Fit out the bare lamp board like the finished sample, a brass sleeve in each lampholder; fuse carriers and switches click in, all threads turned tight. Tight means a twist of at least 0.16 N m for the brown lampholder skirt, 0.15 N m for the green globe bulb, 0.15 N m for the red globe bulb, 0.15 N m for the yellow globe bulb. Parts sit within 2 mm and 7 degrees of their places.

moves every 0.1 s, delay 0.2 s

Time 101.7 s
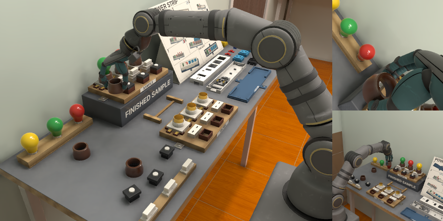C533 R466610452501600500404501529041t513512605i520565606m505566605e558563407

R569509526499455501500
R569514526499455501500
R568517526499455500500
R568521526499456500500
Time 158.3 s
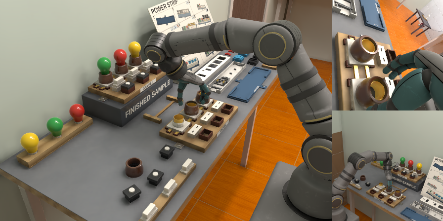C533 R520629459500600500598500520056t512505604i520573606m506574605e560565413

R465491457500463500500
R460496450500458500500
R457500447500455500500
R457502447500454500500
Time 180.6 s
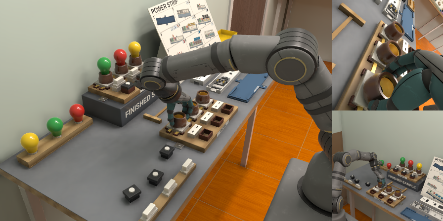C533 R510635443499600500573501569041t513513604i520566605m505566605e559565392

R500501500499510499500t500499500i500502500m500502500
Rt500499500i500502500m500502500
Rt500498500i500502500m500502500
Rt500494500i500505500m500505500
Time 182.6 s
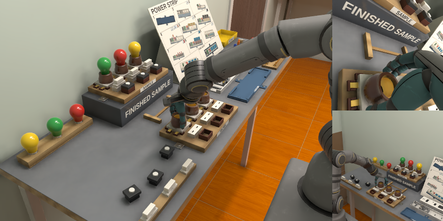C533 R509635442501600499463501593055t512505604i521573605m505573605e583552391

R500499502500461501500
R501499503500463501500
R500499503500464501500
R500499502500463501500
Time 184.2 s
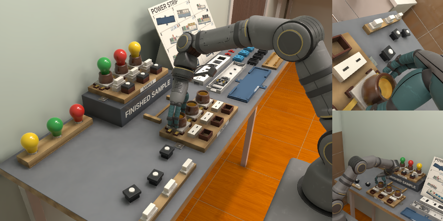C533 R509635442499600500468500405054t512506604i520572605m505572605e573564418

R501500500500482499500t500505500i500495500m500495500
R500500500i500495500m500495500
Rt500499500i500495500m500501500
Rt500505500i500499500m500499500
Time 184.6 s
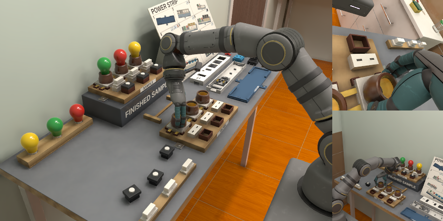C533 R510635442500600500505500400043t513510605i520566605m505566605e566572422

Rt501512499i499496499m500496499
Rt501519497i499493499m500492498
Rt501517497
Rt501517497i499491499m500491498
Rt500517497
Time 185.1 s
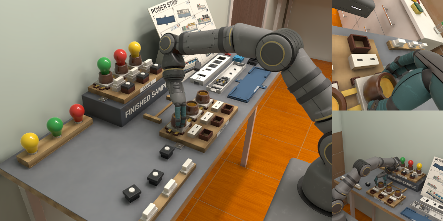C533 R510635442500600500506500400041t513512605i520565605m505566605e566572422

R500500500500505500500
R500500500500521500500
R500501500500537501500
R500501500500549501500
R500501500500554500500
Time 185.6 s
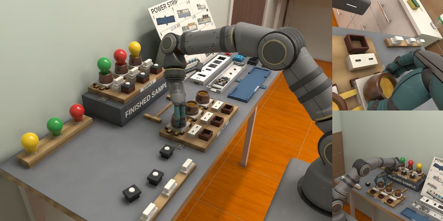C533 R510635442500600500500500400041t513512604i520565605m506566605e566571422

R500501501500556500500
R499501501499557500500
R500501501500557500500
R500501501500557500500
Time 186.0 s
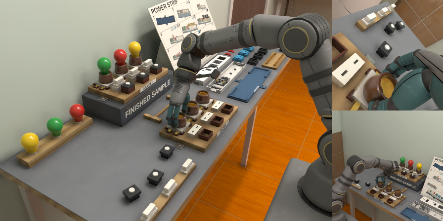C533 R510635442500600500440500420041t512512604i520565605m506565605e575562416

R500501501500557500500
R500501501500555500500
R500501501500552500500
R500501501500548500500
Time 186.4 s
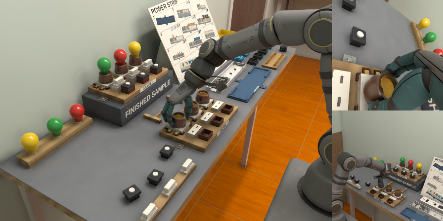C533 R509635442500600500404500471041t512512604i520565605m506565605e583554406

R500502501500544500500
R500501501501540500500t503517497
R500501501501536500500
R500501501501534500500
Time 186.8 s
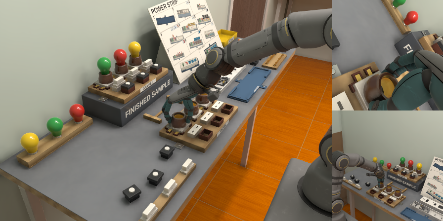C533 R509635442500600499403501524040t512512604i520565605m506566605e589551398

R500501500500534500500
R500502500500534500500
R500502500500535500500
R500501501501538500500
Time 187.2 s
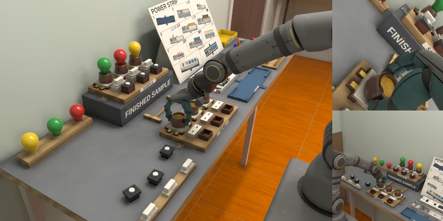C533 R510635442500600499419500559040t513513604i520565605m506566605e590550394

R500501502501543499500
R500501502501548499500
R500501502501552499500
R500501502501555499500
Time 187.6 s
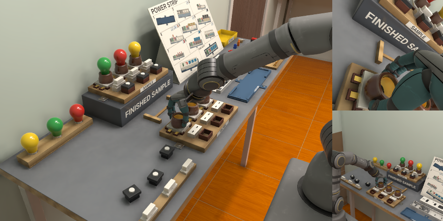C533 R509636442499600498450501587040t513513604i520566605m506566605e588550392

R500501501501556498500
R500501501501556498500e455519495
R500501501501549498500
R500501500500540499500
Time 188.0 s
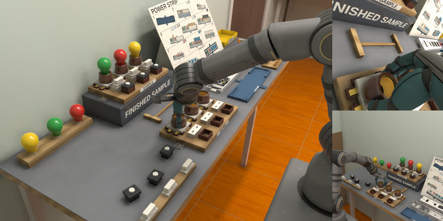C533 R509636442499600499508501600041t513512604i520565605m506566605e578553391

R500501500500526499500
hold
hold
hold
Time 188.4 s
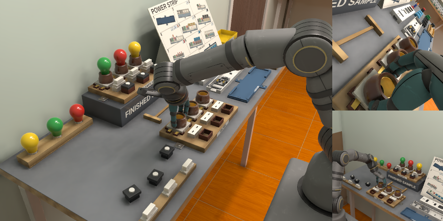C533 R509636443499600500548501588040t512513604i520565605m506566605e567559390

hold
R501501500500515499500
R501501500500529499500
R501501500499538499500
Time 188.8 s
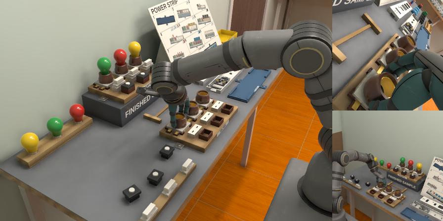C533 R509636443499600500550500587040t512513604i520565605m506566605e566559390

R501501500499538499500
R501501499499533499500t505517497
R501501499499527499500
R501501499499518499500t507517498m498490498
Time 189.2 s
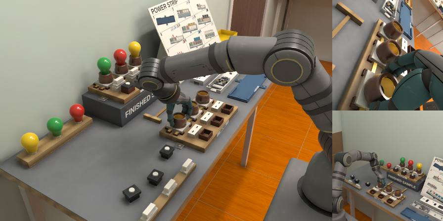C533 R509636443499600500578501562040t510513604i521565605m506566605e560564392

Rt510517498
hold
Rt512517497i497491498
hold
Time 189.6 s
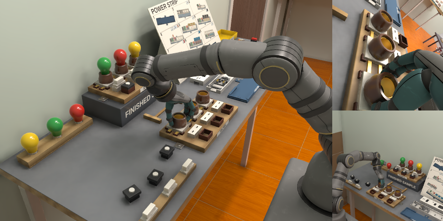C533 R510636443499600500589500546040t508513604i521565606m505565605e556568394

hold
R500500500t506509499i499495499m500496499
R500499501t499500500i500500501m500499500
Rt500499500i500501500m500501500
R500499501t500498500i500501500m500502500
Rt501498500i500502500m500502500
R500498500t501497500i500503500m500503500
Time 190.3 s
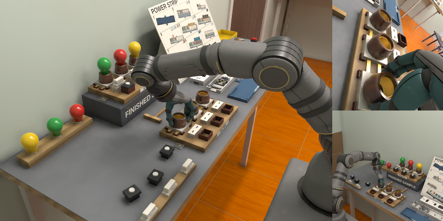C533 R510636442500600500589500546043t508511604i521567606m505566605e555569394

R500493500t502494500i500506500m500506500
R500486500t503496501i499505500m500505500
R501478500
R500473498500498500500t503505500i499497500m500496500
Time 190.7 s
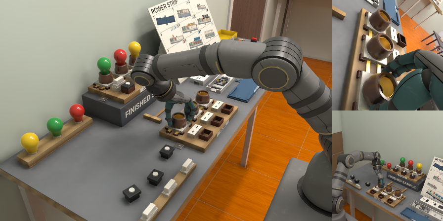C533 R510635442500600500589500545050t509508604i521570606m505570605e555569394

R498474489500491500500t502511500i500491500m500490500
R495477478500482500500t501511500i500489500m500488500
R492484463500472500500t500511500i500488500m500489500
R489489452500464500500t500502499i500499499m500498499
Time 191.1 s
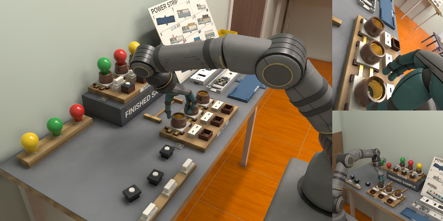C533 R510629442500600500589500546050t512508605i520571606m505571605e557567393

R487495445500458500500t501508499i499496499m500496499
R487498442500455500500t500502500i500497500m500498500
R487501441500455500500t500503500
R487502441500455500500t500504500i500498500m500498500
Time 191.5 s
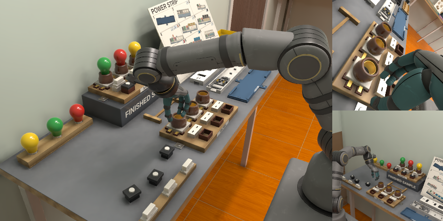C533 R506624428500600500566500575029t513519604i520561605m505560605e565560387

R486503441500455500500t500501500i500499500m500499500
R486504441500454500500t500504499i500497499m500498499
R486506441500454500500t500498500i500499500m501500500
R487507441500454500500i500501500
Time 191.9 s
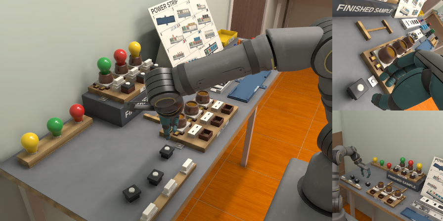C533 R502624409500600500522500598022t513523604i520557605m505557605e574555382

R487508441499455500500m500501501
R487508441499455500500i500501500
R487509442499455500500
R487510444499456501500
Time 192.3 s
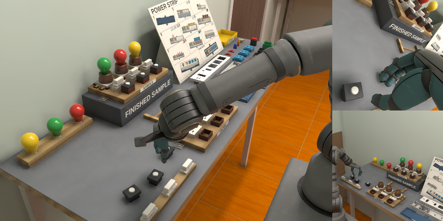C533 R497626390500600500471500596023t513522604i520557605m506557605e580553380

R488511450499461501500
R490511457500467501500
R493510469500476500500
R495509479500483500500
